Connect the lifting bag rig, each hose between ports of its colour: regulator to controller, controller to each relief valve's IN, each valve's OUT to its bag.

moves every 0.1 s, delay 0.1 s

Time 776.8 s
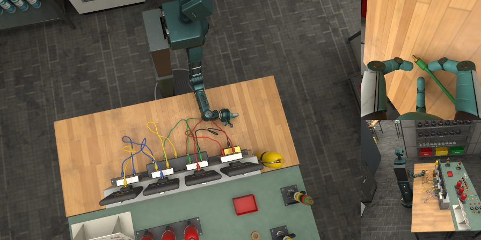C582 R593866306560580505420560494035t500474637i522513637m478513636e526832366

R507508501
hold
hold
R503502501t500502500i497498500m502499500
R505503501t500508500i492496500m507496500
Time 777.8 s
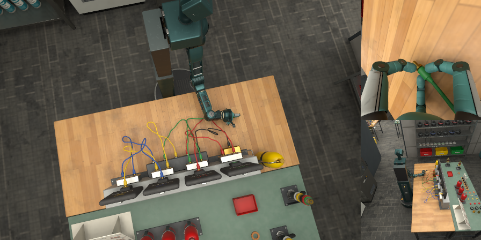C582 R597870307560580504421561494021t500480636i516509635m484509635e528832366

R500502500t500503499i494497497
R500499500
R500495500
R500489500
R500485500
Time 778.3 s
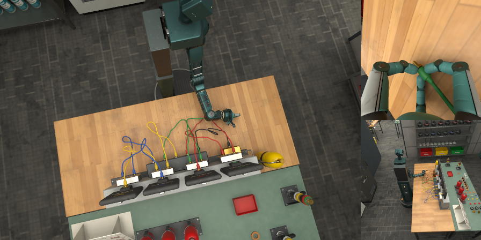C582 R597869307560580504421560494017t500485633i515509635m485509635e528832366

R500486500
R500488500i494497496
R500488500
R500487500i493497496
R500491500
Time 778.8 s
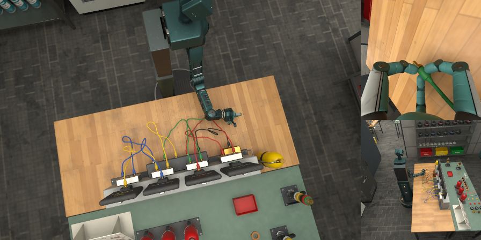C582 R598862307561579504421561494017t500485633i515509635m485509635e528832366

R500496500
hold
hold
R497495497499505497500t500501500i492496495m508496495
R493488494498510493500t500504498i488494491m511494492
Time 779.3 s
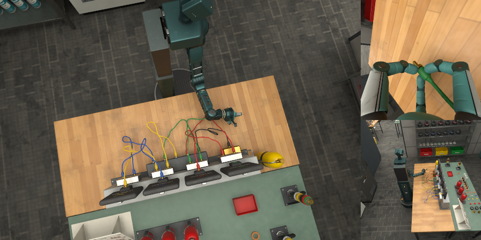C582 R598859307561579504421561494017t500485633i515509635m485509635e528832365

R490480491496513488500i488494491m512494492
R489476489494514486500i488494491
R493484492496510491500i488494491m512494491
R498494497t500502499i487494491m512494491
Rm512494491
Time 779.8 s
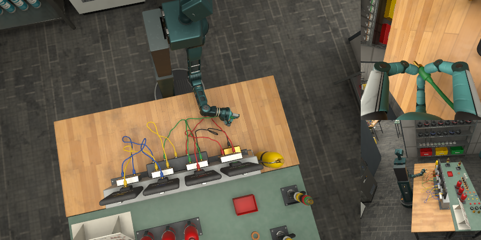C582 R593850301573567485433574505016t500486633i515509635m485509635e523835374

Ri487494491
Ri487494490m513494491
Rt500502500i487494491m513494491
Ri487494491m513494491
R500499499500502499500i487494491m513494491
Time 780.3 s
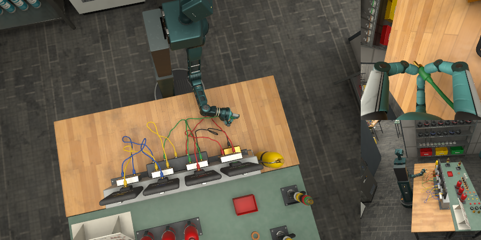C582 R593850301573567485433574505015t500486633i515509635m485509635e523835374

R499495496499505497500i487494490m513494491
R498489492497509494500i487494490m513494491
R495481486496513490500i487494490m513495491
R493476481495516488500i487494490m513495491
R492474478494518488500i487494490m513495491
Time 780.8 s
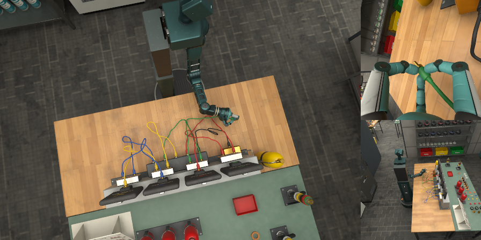C582 R593845297576559474441580511015t500486633i515509635m485509635e522836377

R491473475493518488500i487494490m513495491
R490473473493518489500i486495490m513495491
R489473471494518489500i486495490m513495491
R489472469494519490500i486495490m513495491
R490471467494519491500i486495490m513495491
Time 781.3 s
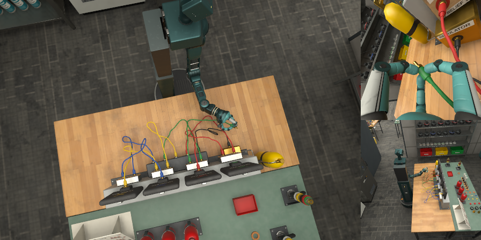C582 R587829282573538443465592517015t500486633i515509635m485509635e522837381

R491471465495520491500t500501500i486495490m514495491
R490473464497520492500i486495490m514495491
R490478467500519495500i486495490m514495491
R489482468502519496500i486495490m514495491
R489485464504519498500i486495489m514495490
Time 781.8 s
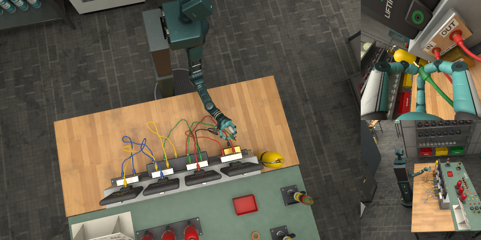C582 R581815263552524418485597520015t500486633i515509635m485509635e526835373

R491488461508519500500i486495489m514496490
R495490461512517502500i486495489m514496490
R501494464515513505500i486496490m514496490
R505495472514508506500i486496490m514496490
R506496482510504506500i486496490m514496490
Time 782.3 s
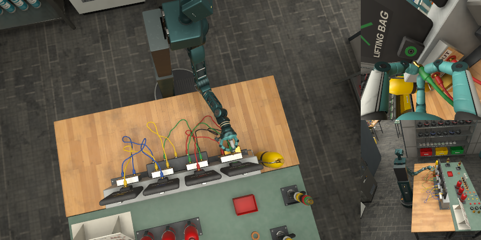C582 R577810242524540411493592539015t500486633i515509635m485509635e536826356

R504497492506501504500i486496490m514496490
Ri486496490m514496490
Rt500501501i486496490m514496490
Ri486496490m514496490
Ri486496490m514496490
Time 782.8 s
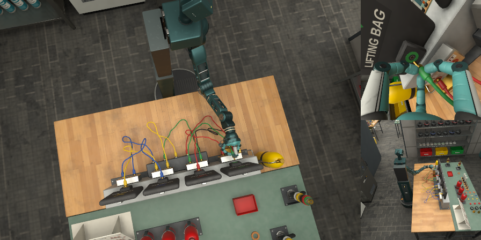C582 R579809237519550415489587549015t500486633i515509635m485509635e540821350

Ri486496490m514496490
Ri486496490m514496490
Ri486496489m515496489
Ri486496489m515496489
Ri486496489m515496489
Rt500500501i486496490m515496490
R500499499i486496490m515496490
R500499495i485496490m515496490
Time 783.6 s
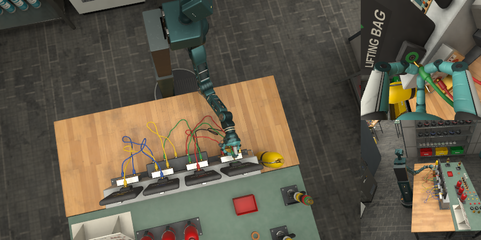C582 R579809237519550415489587549015t500486634i515509635m485509635e540821350

R500498492i485496489m515496489
R500498493i485496489m515496489
R500500495i485496489m515496489
R501500496i485496489m515496489
R501499496500501500500i485496489m515496489
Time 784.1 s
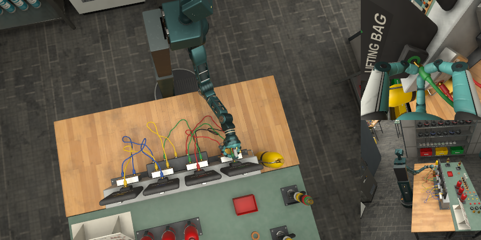C582 R579809234518550415489587549015t500486634i515509635m485509635e540819347

R501497497i485496489m515496489
R501496498499501500500i485496489m515496489
R501495498496501499500i485496490m515496490
R501495498494501499500i485496489m515497490
R500496498494501499500t500503497i489494493m511494493
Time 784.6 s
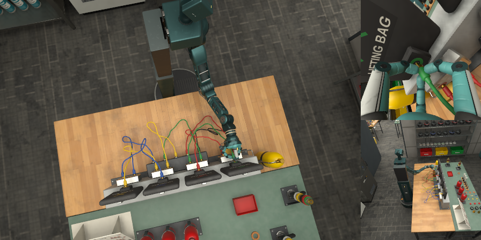C582 R579807233517547413491588546015t500486634i514508634m485509635e541818347

R501497498494500499500t500503496
R501498499496499499500
Rt500501499
hold
R500498499499500500500t500500501m511494492
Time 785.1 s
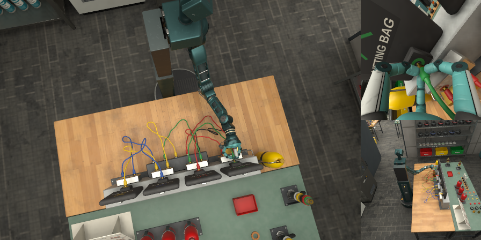C582 R579807232518541411492591541013t500489631i515508635m485509635e541819348

Ri489493492
hold
Rt500503498i485491488m515491488
R500498499t500510492i476486477m524487477
Rt500513489i473485472m527485472
R500497498
R500497497t500513490
R501497496m527485473
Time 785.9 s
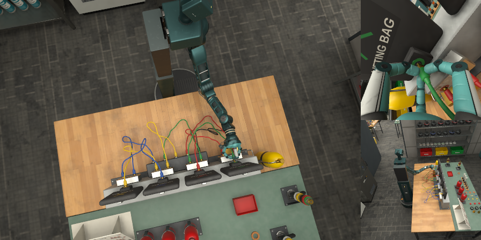C582 R579807232518541411491591540013t500489631i515508634m485509634e541819348

R501498494t500512491i473485473
R501498493
R501498494
Ri474485474m526485474
hold
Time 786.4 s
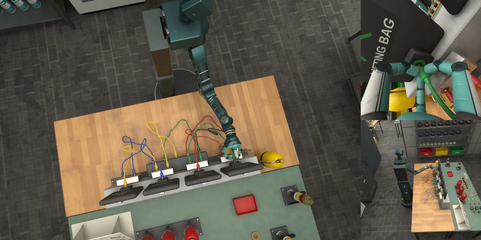C582 R580807231518541411491591540013t500489631i515508635m485509635e541818347

hold
Rt500511492m526486474
Rt500510493i477487479m523487479
R500499498t500504498i489494493m511494493
R500500500t500499500i499500500m501500500
Ri501500500m499500500
R500499501t500498500i502501500m498501500
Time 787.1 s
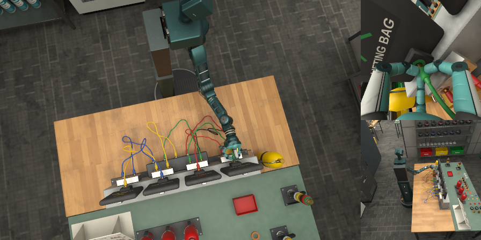C582 R580807231518541410491591540013t500489631i515508635m485509635e541819347

R499499505498500499500t500497500i502501500m498501500
R498500510496500499500t500494501i503502500m496502500
R497500514495499499500t500492502i505503500m495503500
R497499514494499498500t500492504i504502501m497502501
R498499509i502501501
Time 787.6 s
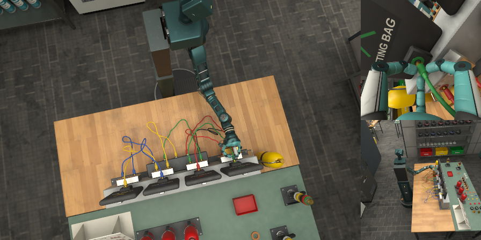C582 R579806235519536409492593535024t500483632i519511635m481511635e539822351

Rt500497503
R500500500
Rt500499501
Rt500502500i499499500m501499500
Rt500505500i496498500m504498500
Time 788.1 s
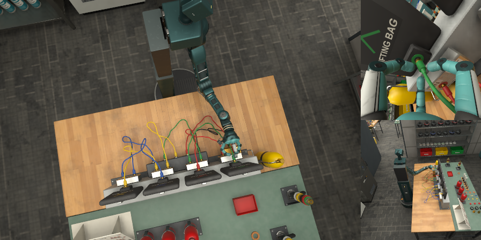C582 R579806237520533408494594532031t500477636i521512636m479512636e539823353

hold
Rt500504500i496498500m504498500
Rt500503500i496498500m504498500
Rt500503500i496498500m504498500
Rt500503500i496498500m504498500
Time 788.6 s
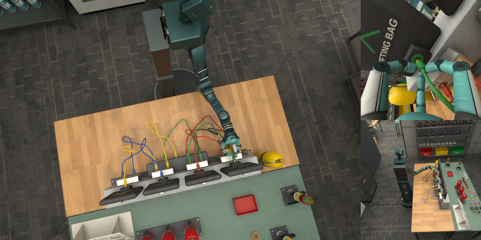C582 R578806237520533408494594532020t500482636i516509636m484509636e539823353

Rt500504500i496498500m504498500
Rt500504500i496498500m504498500
Rt500504500i496498500m504498500
Rt500504500i496498500m504498500
Rt500504500i496497500m504497500
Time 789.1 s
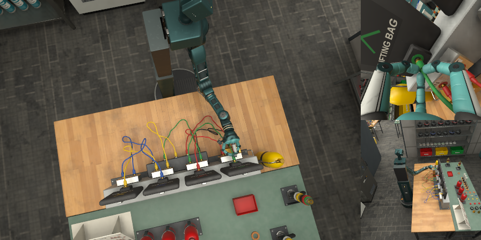C582 R578806237520533408494594532008t500488636i511506637m489506637e539823353

R500500500t500505500i495497500m505497500
Rt500505500i497498499m505497499
Rt500503498i494497496m505497496
Rt500514488i480488481m520489481
Rt500523478i470483465m529483465
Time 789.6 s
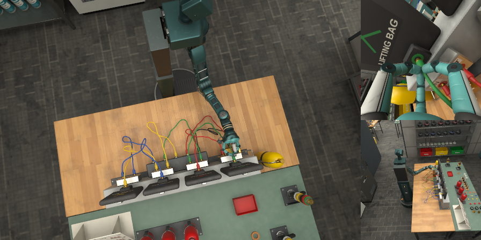C582 R578806238520533408494595532004t500492638i510506639m490506639e539824353

Rt500526473i468482458m532482458
Rt500521478i471483464m530483463
R501499498t500521478
R502499496t500522478i470483464m530483463
R502501493t500522477i470483463m530483462
